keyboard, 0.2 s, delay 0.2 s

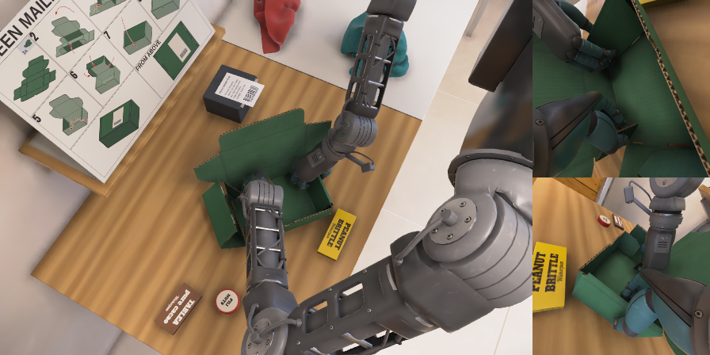R 75 1100 502, 5 99 11, -93 9 -35, 20, tips 15 30 123, 21 65 124, 4 65 124, -13 63 121. L -103 1100 461, -63 77 9, -53 -35 -77, 0, tips 14 -38 123, 24 -53 125, 6 -51 124, -10 -43 56. Base. Camera 1138, -4 91 42, 100 4 0

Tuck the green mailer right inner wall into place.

R> a1 r5 k1 j3 z9 thumb 0 -5 0 index 0 5 0 middle 0 5 0 ring 0 4 0
